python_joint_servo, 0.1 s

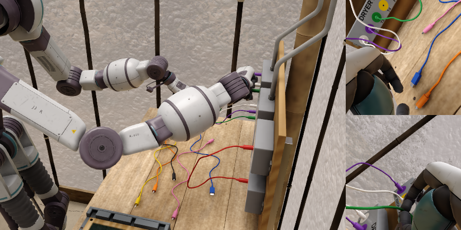R joints 59 11 -40 67 82 -41 -63, 884 123 263, 49 42 -76, 17 81 56, 0, tips 27 48 132, 29 67 135, 9 54 79. L joints 15 28 -7 106 22 -64 -18, 656 338 50, 21 28 -94, -89 46 -7, 11, tips 24 -36 133, 26 -80 135, 9 -54 93. Torso joints 568. Base. Camera 601 -1047 872, -1 85 -52, 100 2 0
right.servo_j([1.031, 0.197, -0.704, 1.169, 1.423, -0.707, -1.107])
right.gripper.move(0.000)
right.move_thumb(0.027, 0.048, 0.132)
right.move_index(0.029, 0.067, 0.135)
right.move_middle(0.009, 0.054, 0.079)
left.servo_j([0.261, 0.495, -0.126, 1.851, 0.392, -1.124, -0.320])
left.gripper.move(0.011)
left.move_thumb(0.024, -0.036, 0.133)
left.move_index(0.026, -0.080, 0.135)
left.move_middle(0.009, -0.054, 0.093)
torso.move(0.568)
base.move(0.000, 0.000, 0.000)

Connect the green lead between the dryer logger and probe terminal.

right.servo_j([1.043, 0.188, -0.688, 1.116, 1.457, -0.716, -1.162])
right.move_thumb(0.027, 0.064, 0.124)
right.move_index(0.031, 0.051, 0.125)
right.move_middle(0.009, 0.056, 0.079)
left.servo_j([0.267, 0.491, -0.131, 1.842, 0.389, -1.125, -0.321])
left.move_thumb(0.024, -0.035, 0.133)
left.move_middle(0.008, -0.054, 0.093)
